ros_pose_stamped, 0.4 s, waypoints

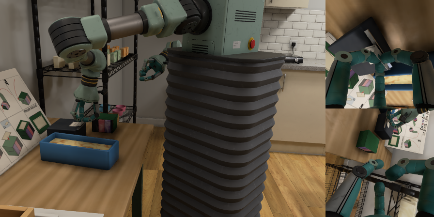R 380 74 998, 5 85 -52, 71 33 63, 10, tips 0 0 147, 16 10 108, -17 9 108. L 353 408 871, 16 13 -98, -77 -61 -21, 0, tips 0 11 132, 7 -3 132, -5 -3 133. Base. Camera -595 983 1258, 65 -70 -29, -73 -69 4
right_pose: {position: {x: 0.3800, y: 0.0735, z: 0.9975}, orientation: {x: -0.344, y: -0.800, z: -0.463, w: 0.167}}
right_gripper: {position: 0.0096}
right_thumb: {thumb_x: 0.0000, thumb_y: 0.0001, thumb_z: 0.1467}
right_index: {index_x: 0.0164, index_y: 0.0098, index_z: 0.1085}
right_middle: {middle_x: -0.0168, middle_y: 0.0092, middle_z: 0.1082}
left_pose: {position: {x: 0.3534, y: 0.4076, z: 0.8711}, orientation: {x: -0.896, y: 0.432, z: -0.044, w: 0.096}}
left_gripper: {position: 0.0000}
left_thumb: {thumb_x: 0.0000, thumb_y: 0.0107, thumb_z: 0.1319}
left_index: {index_x: 0.0069, index_y: -0.0033, index_z: 0.1324}
left_middle: {middle_x: -0.0048, middle_y: -0.0025, middle_z: 0.1334}
base: {forward: 0.0000, left: 0.0000, turn_left: 0.000}

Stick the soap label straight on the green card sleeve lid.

right_pose: {position: {x: 0.3798, y: 0.0731, z: 0.9977}, orientation: {x: -0.344, y: -0.800, z: -0.463, w: 0.167}}
right_gripper: {position: 0.0098}
right_index: {index_x: 0.0164, index_y: 0.0100, index_z: 0.1087}
right_middle: {middle_x: -0.0170, middle_y: 0.0092, middle_z: 0.1082}
left_pose: {position: {x: 0.3677, y: 0.4182, z: 0.9054}, orientation: {x: -0.896, y: 0.432, z: -0.043, w: 0.094}}
left_thumb: {thumb_x: 0.0000, thumb_y: 0.0057, thumb_z: 0.1289}
left_index: {index_x: -0.0001, index_y: -0.0002, index_z: 0.1269}
left_middle: {middle_x: 0.0044, middle_y: 0.0028, middle_z: 0.1264}
base: {forward: 0.0001, left: 0.0002, turn_left: 0.000}
